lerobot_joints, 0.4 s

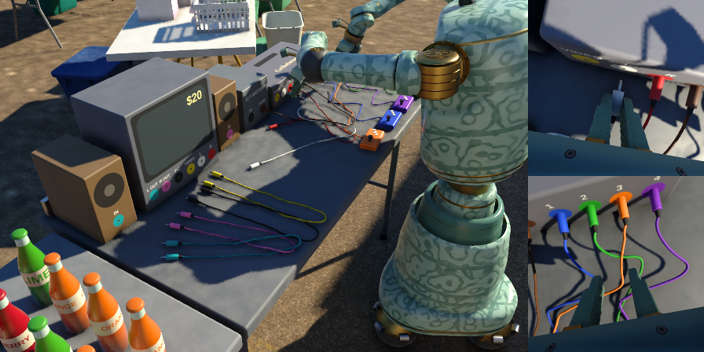R joints 117 46 -119 110 -129 71 -129, 567 -224 78, 38 0 -93, 1 -100 0, 32. L joints 97 6 -97 71 92 -86 97, 630 -5 49, 36 -2 -93, 1 -100 2, 12. Torso joints 229. Base. Camera -148 1320 804, 47 -66 -59, -84 -55 -4
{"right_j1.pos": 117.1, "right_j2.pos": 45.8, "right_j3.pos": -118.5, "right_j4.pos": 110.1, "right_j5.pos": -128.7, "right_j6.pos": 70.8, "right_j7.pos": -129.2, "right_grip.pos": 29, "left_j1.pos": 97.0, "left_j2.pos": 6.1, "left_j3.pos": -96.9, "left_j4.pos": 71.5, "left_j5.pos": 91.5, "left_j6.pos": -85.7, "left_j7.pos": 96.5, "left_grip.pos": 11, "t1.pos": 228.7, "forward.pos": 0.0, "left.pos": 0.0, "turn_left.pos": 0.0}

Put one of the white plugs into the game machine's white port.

{"right_j1.pos": 116.9, "right_j2.pos": 45.8, "right_j3.pos": -118.5, "right_j4.pos": 110.1, "right_j5.pos": -128.7, "right_j6.pos": 70.7, "right_j7.pos": -129.1, "right_grip.pos": 29, "left_j1.pos": 96.7, "left_j2.pos": 4.3, "left_j3.pos": -96.8, "left_j4.pos": 66.2, "left_j5.pos": 92.0, "left_j6.pos": -84.0, "left_j7.pos": 92.4, "left_grip.pos": 0, "t1.pos": 229.5, "forward.pos": 0.0, "left.pos": 0.0, "turn_left.pos": 0.0}
